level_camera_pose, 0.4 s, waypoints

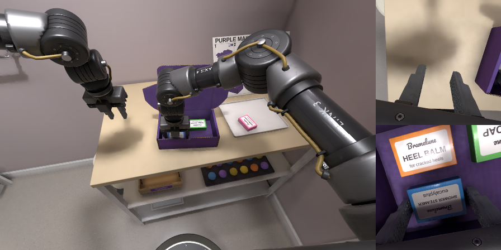R -48 547 416, 0 99 13, 100 -1 5, 79. L -250 407 405, 0 99 17, 100 -1 5, 36. Base. Head -4 49. Camera 1409, 0 75 66, 100 0 0
R488637354500599513600499505079 L437602351500599517600499505036 B500500500 E500500

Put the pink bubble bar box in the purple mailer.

R488624353500599513600499505079
